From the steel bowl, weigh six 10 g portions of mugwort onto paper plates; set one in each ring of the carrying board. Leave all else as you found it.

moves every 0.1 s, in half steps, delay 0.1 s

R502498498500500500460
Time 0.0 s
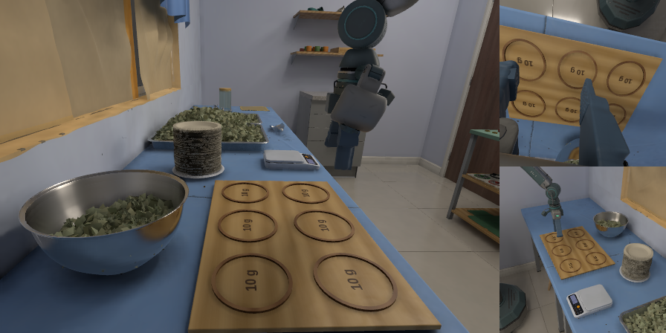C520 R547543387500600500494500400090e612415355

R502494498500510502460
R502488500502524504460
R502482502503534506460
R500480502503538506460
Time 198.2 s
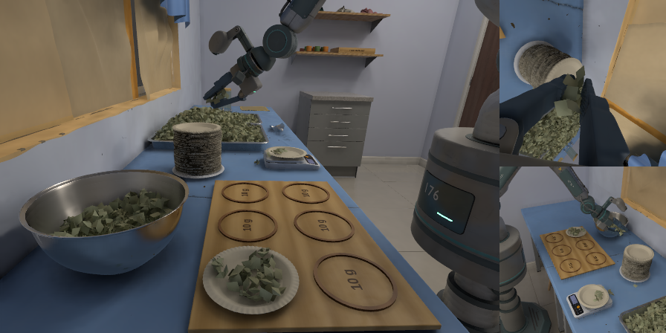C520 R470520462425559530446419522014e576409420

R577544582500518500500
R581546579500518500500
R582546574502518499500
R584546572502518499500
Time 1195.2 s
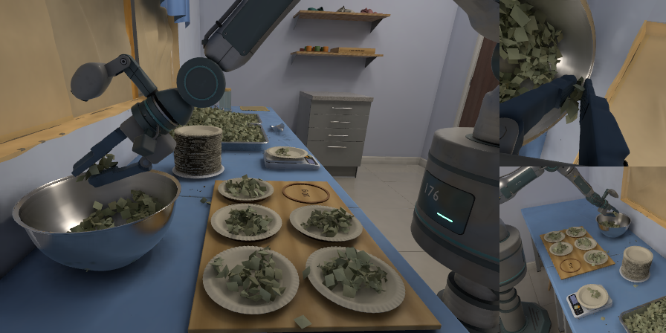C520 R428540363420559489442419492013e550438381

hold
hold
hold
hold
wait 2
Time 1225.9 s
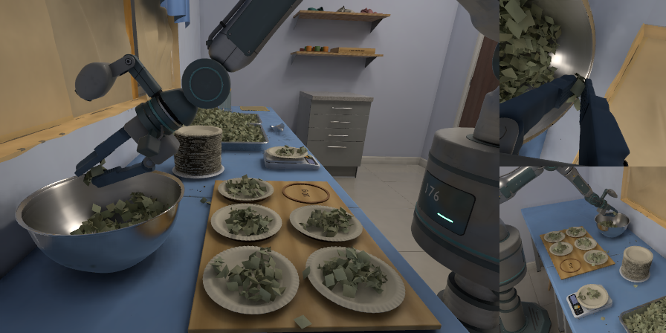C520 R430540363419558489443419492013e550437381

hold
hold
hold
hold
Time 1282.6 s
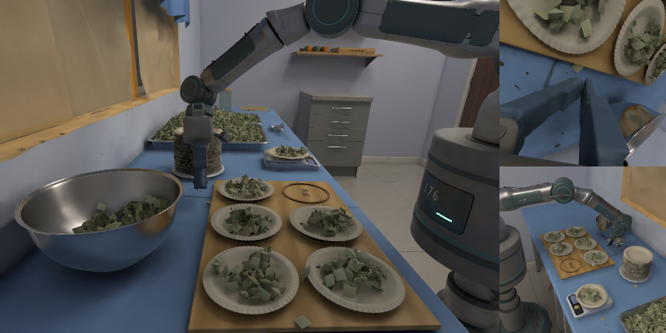C520 R470570417507588453512453413002e544465424

R503452505502504502500
R505438509500508500500
R507424521502516500500
R512422534502524500500
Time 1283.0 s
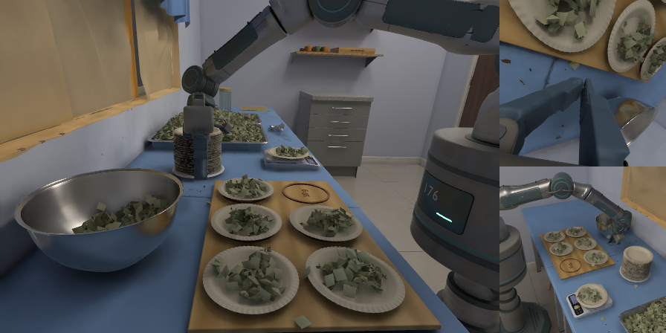C520 R470563418505589454510454412002e546458424

R519436546504532500500
R520458553504536498500
R522478555504538498500
R521490554504538500500
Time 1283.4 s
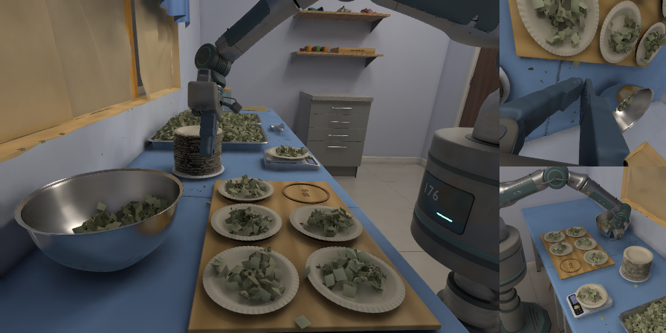C520 R473551427496590456492456411002e552444427

R525498555506538499500
R525500554506538499500
R527502554506540498500
R527504554504540499500
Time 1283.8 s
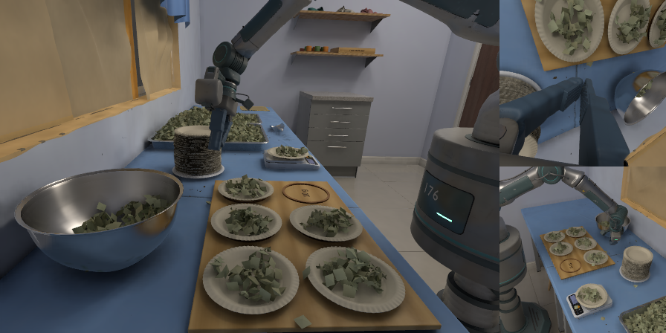C520 R477550438485591461468458415002e558437432

R529504553505540497500
R529506552505538497500
R531504551505538497500
R531504552503538498500
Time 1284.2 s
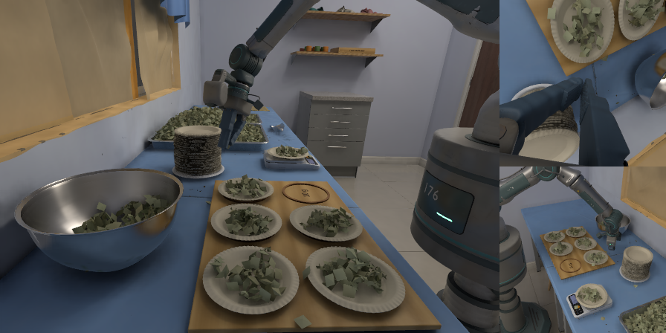C520 R482552449477592469445461426002e563432435

R533504551505540496500
R532504550504540496500
R534504549504540496500
R536504548502538497500
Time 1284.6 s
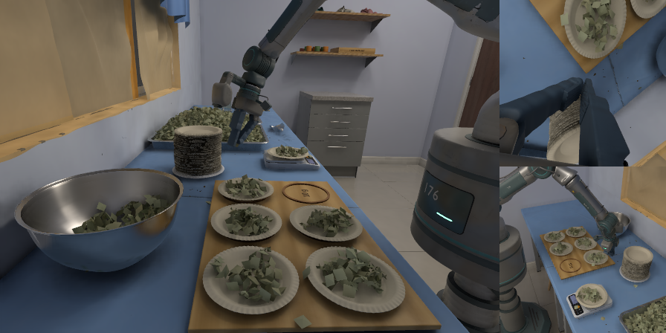C520 R488553460472593478426464443002e567429438

R537504549505538496500
R538504547505538496500
R538504545503540495500
R538504544501540496500
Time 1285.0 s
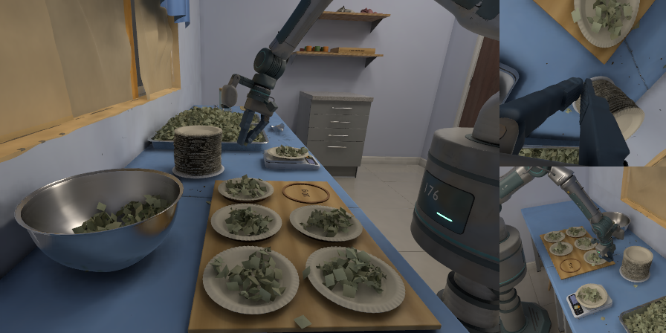C520 R495554470469594487413467464002e571426441

R538504544501538496500
R541504543503538495500
R543504544503540494500
R544504541501540494500
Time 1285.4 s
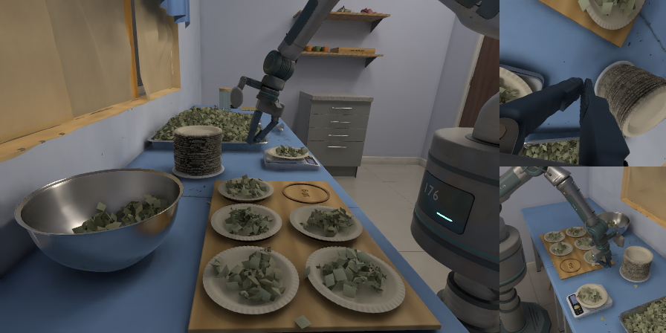C520 R502556479470595496405469489002e574424443

R544504540500540496500
R543504541500538496500
R544504540502538496500
R547504539501538494500
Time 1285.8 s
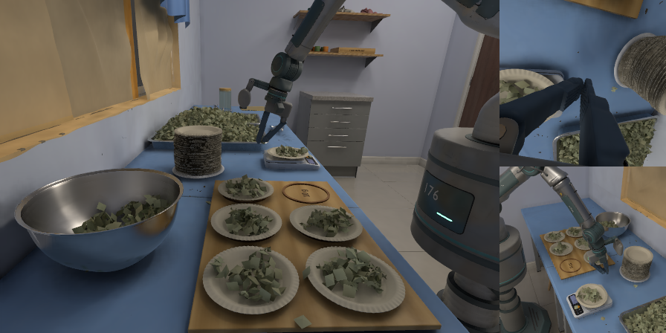C520 R511557488472596504405472516002e577423446

R546504536501540494500
R547504536498540494500
R548504535499540496500
R549504532500538496500
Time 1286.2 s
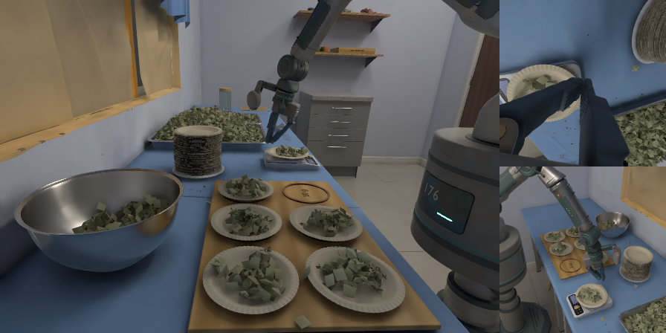C520 R519559496478597510412476541002e580423448

R550508532500538496500
R546514530499538496500
R539530526498532497500
R528540518499522498510
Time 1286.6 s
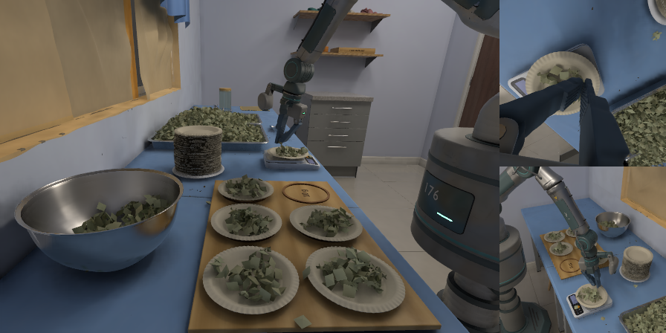C520 R529561503483598514426478563002e582424452

R515532510500512497500
R501510507501504499522
R495494506
R493490507501500501510
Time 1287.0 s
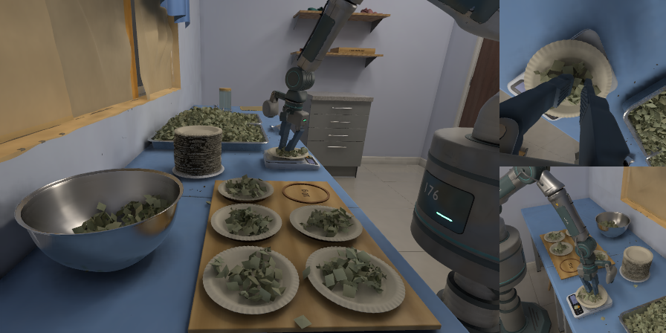C520 R532567506486598515432480571024e581428455

R492488509
R493490507500500500500
hold
R500496500
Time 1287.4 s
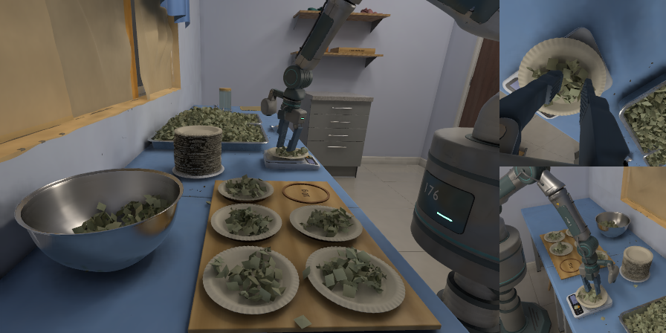C520 R530565508486598515433479571034e581428455

hold
hold
hold
R503470491500500500491
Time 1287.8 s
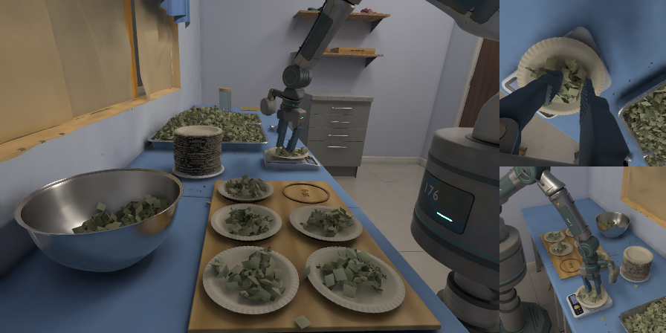C520 R530565508486598515432479571034e581428455

R504446479500498500490
R511446442501494501500
R520472403501490501500
R525488382500486500500
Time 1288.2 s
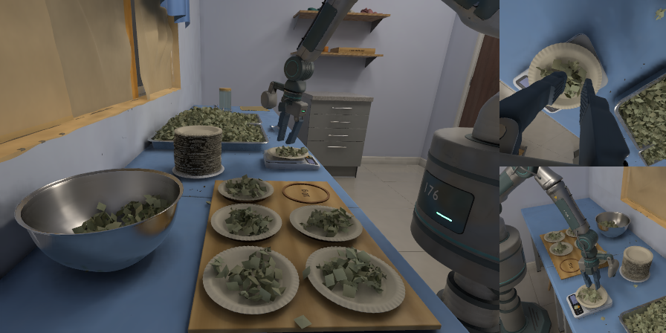C520 R530558503486598515431479570024e583422451

R529492381500486500500
R536492384500486500500
R542492382500486500500
R546492384500486500500
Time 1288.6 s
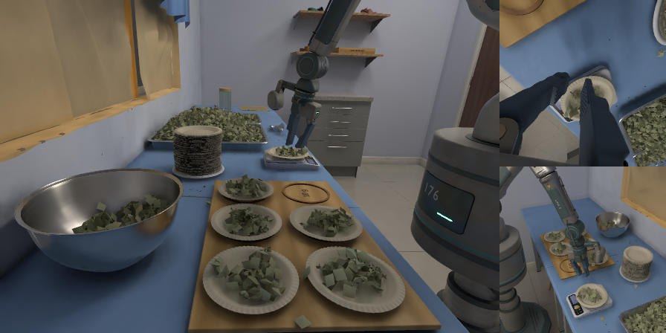C520 R536557480484598515425478563024e585412439

R547494393498486501500
R532496430
R515498469
hold
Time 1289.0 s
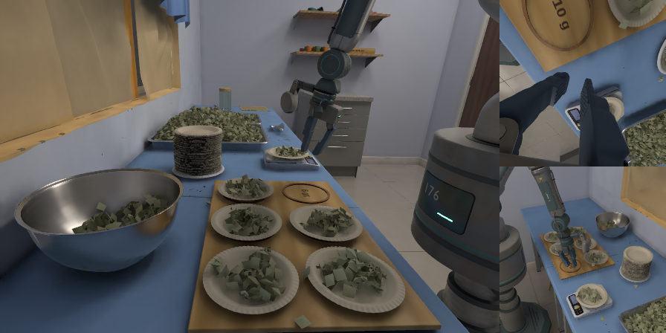C520 R544556460481597514420477556024e587406431

hold
hold
hold
hold
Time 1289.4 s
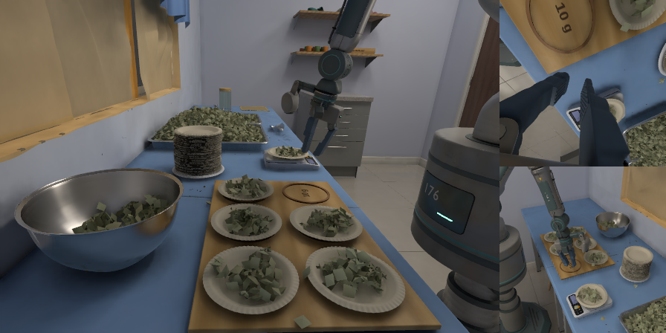C520 R544556460482597513420478556024e587406430

R500496500
hold
hold
hold
R476502515500492497500
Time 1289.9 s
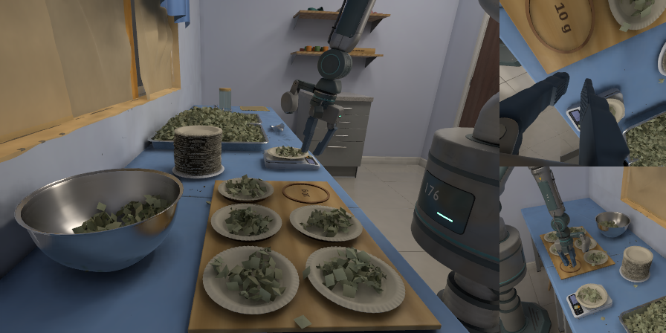C520 R544556460482597513420478556024e587406430

R452506532500484497500
R436510544499480496500
R438508544498480497500
R439506543497480499500
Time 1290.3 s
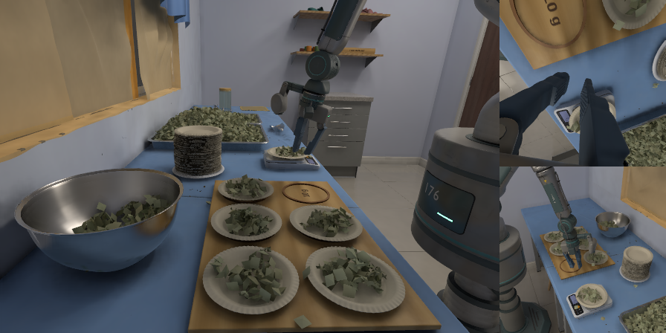C520 R536557465483598511415480549024e583410433

R439506542496480502500
R439506544496480502500
R437506544496480502500
R438506543495480504500
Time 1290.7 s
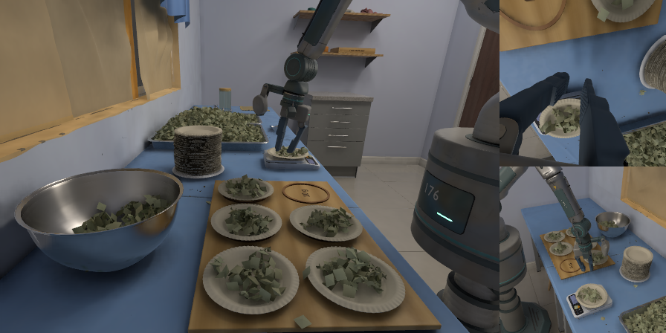C520 R524559474483598506409482537024e578417439

R437506543496478506500
R438506542496478508500
R438506543494478508500
R436506543494478510500
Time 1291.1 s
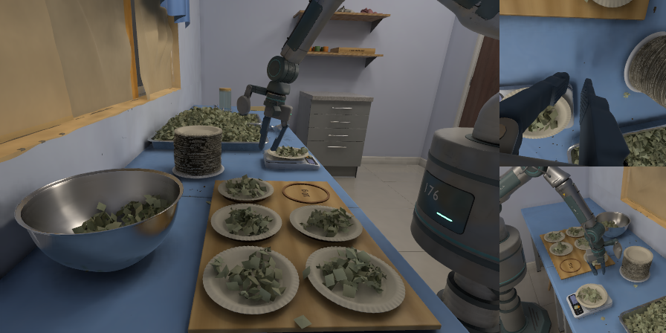C520 R511561483480598500405481524024e574426445

R436506544497476513500
R436506541496476515500
R437506542496476517500
R437506545497474516500
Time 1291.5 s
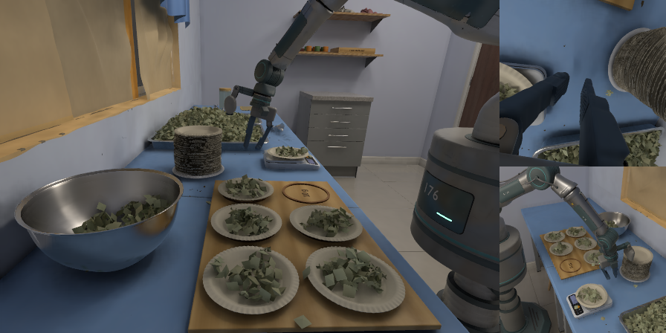C520 R497563492475596493404475509024e570438451

R437506544499474518497
R437506539502472520500
R437508534502472522500
R441512521501470522500
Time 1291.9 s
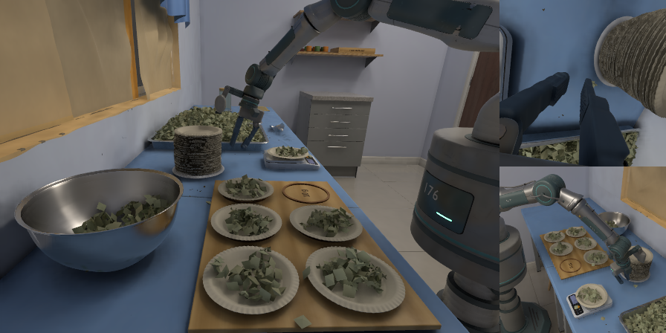C520 R484565501466593486407465492023e567453458

R446518508500468522500
R454520493499468522500
R462518486498470520500
R479510488499480515500
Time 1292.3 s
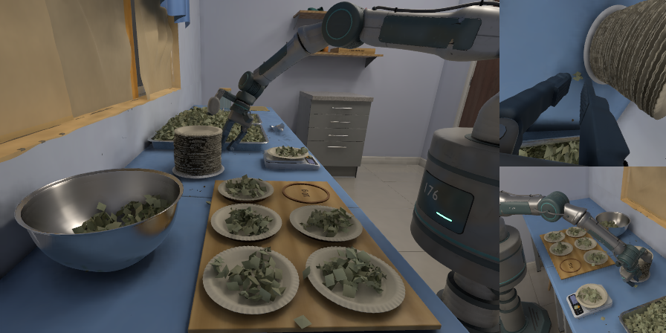C520 R473569503458588477417453472021e565470461

hold
hold
hold
hold
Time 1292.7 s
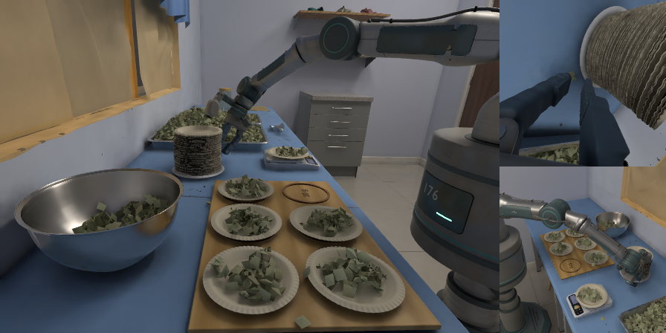C520 R470570502455585473423447465021e564476462

R502498496496510498500
R500498496494518499503
R498498495492524498500
R497498497492524499500
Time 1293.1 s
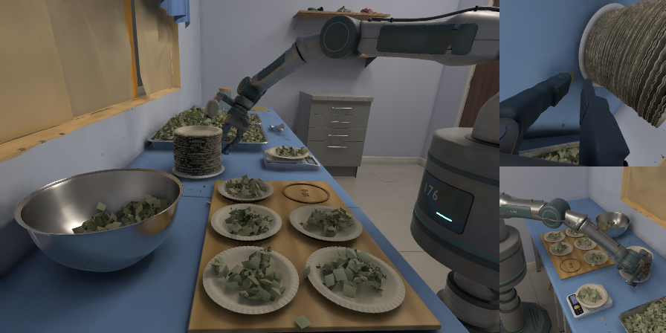C520 R470571502454585474420447471021e564474462

R497498497492524499500
R497496497492524498500
R497496497492524498500
R497498497492524498500
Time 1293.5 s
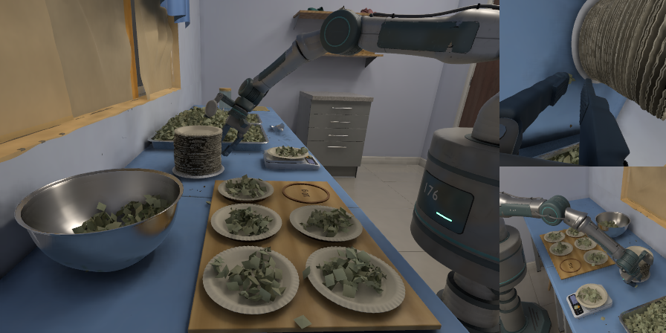C520 R469571502450584477416447488024e564472461

R498498498494524499500
R498496498494524499503
R498496496492524499500
R498500498492522498500
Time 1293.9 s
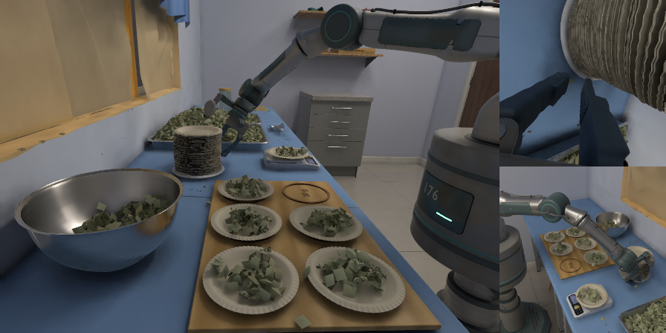C520 R467571501448583481415448505026e564469460

R498508498496516498500
R498516498498506500500
R500522496
R500520498500500500491
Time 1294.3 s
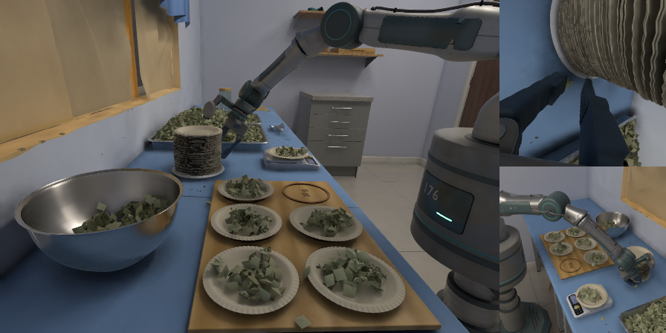C520 R467573501447583484416449516027e563469460

R502514498
R504512498502500500484
R506510498
R506508498
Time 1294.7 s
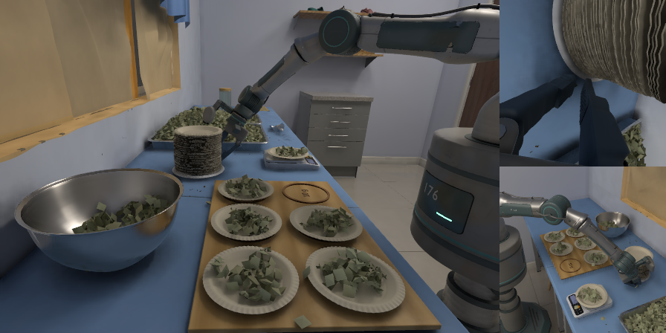C520 R467577501447583484415449516011e563472460

R506506498
R506504498500500502496
R506504498
R504502498
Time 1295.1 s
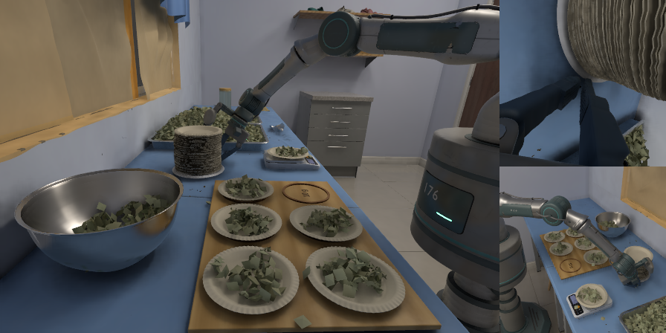C520 R467579501447583484416449516004e563473460

R504502498
hold
hold
R504500498
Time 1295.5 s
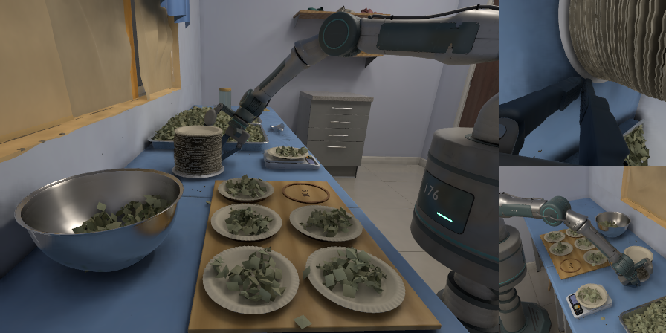C520 R467579501446583484416448516004e563474460

R504496498
R506490498
R508484498
R510478499
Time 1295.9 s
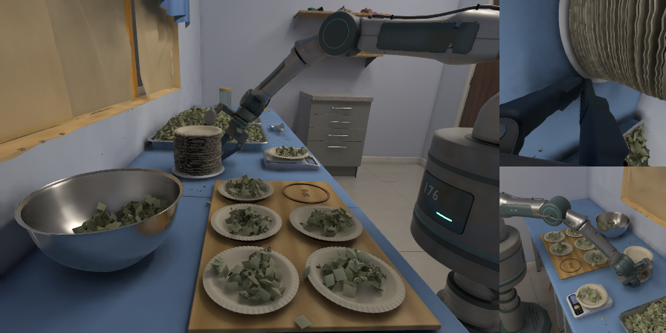C520 R468579501446583484416448516004e563473460

R520468503
R532460508
R543454510
R543458510
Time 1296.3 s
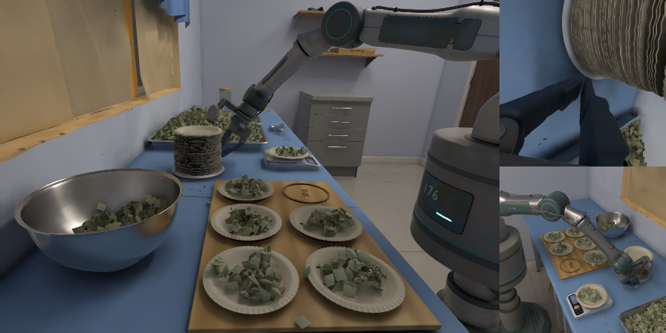C520 R471574502446583484416448516004e565466461

R526472505
hold
hold
R502496498
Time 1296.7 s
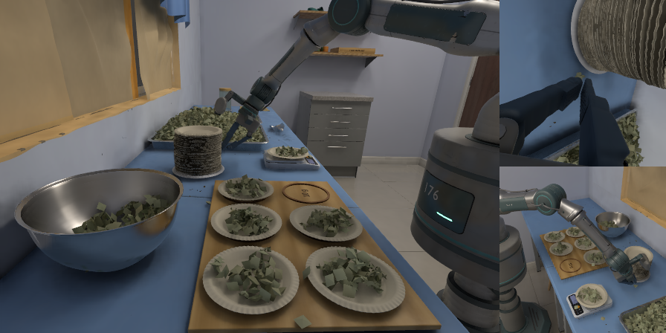C520 R476569504446583484416448516004e568459462

hold
hold
hold
hold
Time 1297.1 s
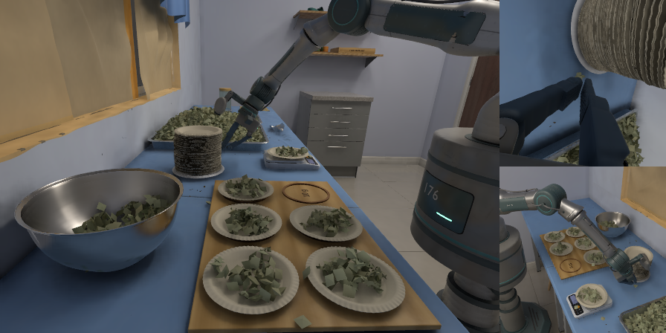C520 R476569504446583484416448516004e568459462

hold
hold
hold
hold
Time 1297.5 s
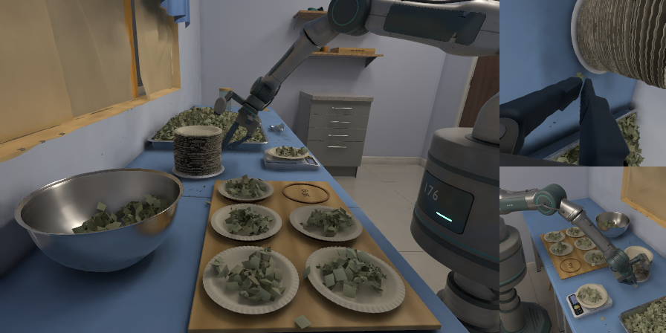C520 R476569504446583484416448516004e568459462

hold
hold
hold
hold
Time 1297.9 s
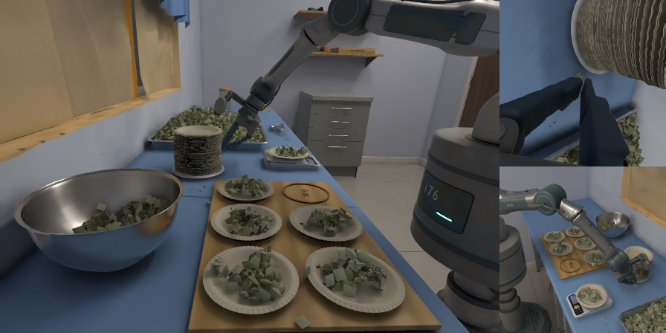C520 R476569504446583484416448516004e568459462

R486506493500500500510
R467514490500502500520
R457520484
R461518488500502500500
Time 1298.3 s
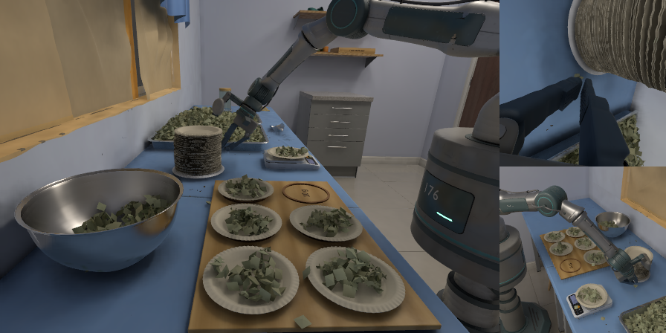C520 R473570503446583484416449516010e566462461

R475516492500502500500
R488516497
R496516498
R498514498
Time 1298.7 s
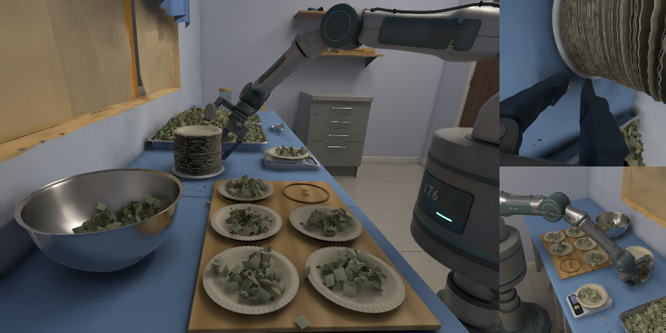C520 R467575502447583484416449518024e563469460

R500510498
hold
R502496498
hold
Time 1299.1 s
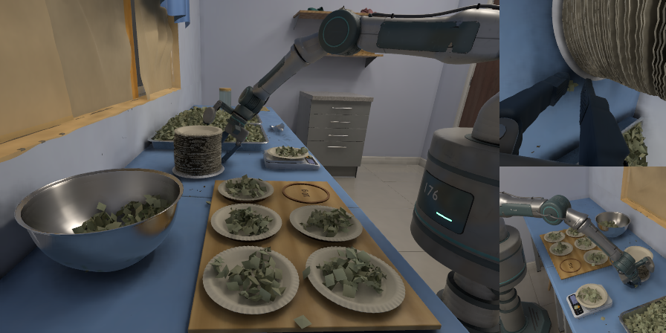C520 R467577502446583484416449518024e563472460

hold
hold
R502498498
R502500498500500500494
R504502498
